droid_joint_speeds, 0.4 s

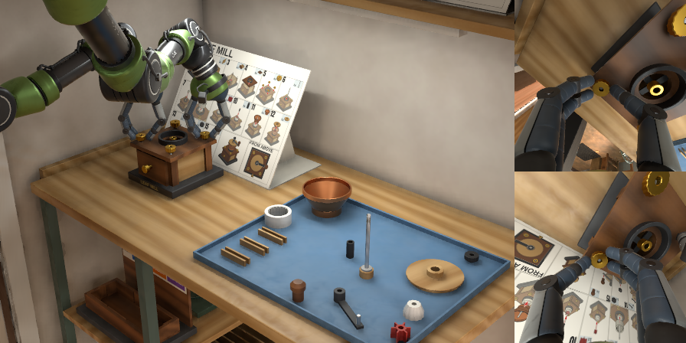R joints -32 36 56 -31 -88 -98, 607 66 125, -10 11 -99, -63 76 15, 21, tips 0 -21 145, 12 16 147, -12 17 147. L joints -3 3 105 23 -86 135, 497 176 125, -11 12 -99, 63 -76 -16, 22, tips 0 22 145, 12 -17 146, -12 -17 147. Torso joints 783. Base. Camera -571 -1283 880, 64 63 -44, 70 -72 -3

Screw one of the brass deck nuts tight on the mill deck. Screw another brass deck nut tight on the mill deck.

[0.01, -0.02, 0.03, 0.02, 0.04, -0.08, 1.00, 0.000, 0.022, -0.007, 0.000, -0.018, -0.005, 0.000, -0.019, -0.006, -0.01, 0.00, 0.00, -0.04, 0.02, 0.09, 0.95, 0.000, -0.018, -0.007, 0.000, 0.018, -0.005, 0.000, 0.017, -0.005, 0.000, 0.000, 0.000, 0.000]
